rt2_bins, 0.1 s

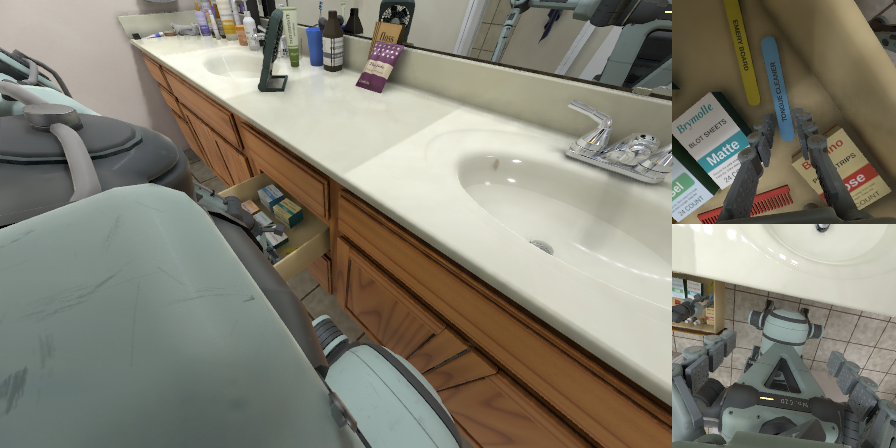R 329 46 1092, 0 0 -100, 0 -100 0, 116. L 230 488 466, 19 -9 -98, -41 -91 0, 27. Head 48 49. Camera 120 58 1091, 44 49 -75, 75 -66 0

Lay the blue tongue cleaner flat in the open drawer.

0 128 128 128 128 128 128 0 128 128 135 128 128 128 195 128 128
